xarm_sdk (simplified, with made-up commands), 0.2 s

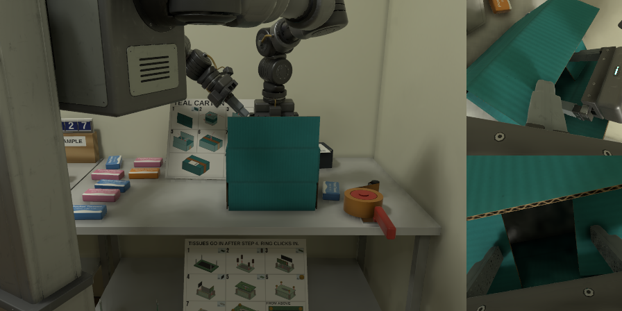R 616 -125 198, 9 5 -99, 50 -87 0, 110. L 636 -18 265, 19 -70 -69, -47 -68 56, 0. Base. Camera -464 -610 517, 83 48 -30, 50 -87 -1
right.set_servo_cartesian([616.3, -124.8, 197.6, 180.0, -5.7, 30.0])
right.set_gripper_position(847)
left.set_servo_cartesian([636.2, -17.9, 265.3, 140.9, -27.1, -14.3])
left.set_gripper_position(0)
base.move(0.0, 0.0, 0.0)

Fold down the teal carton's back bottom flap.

right.set_servo_cartesian([617.7, -125.5, 198.3, 179.9, -5.9, 29.9])
left.set_servo_cartesian([621.2, -26.2, 240.1, 137.7, -19.7, -6.0])
base.move(-0.1, 0.0, 0.0)
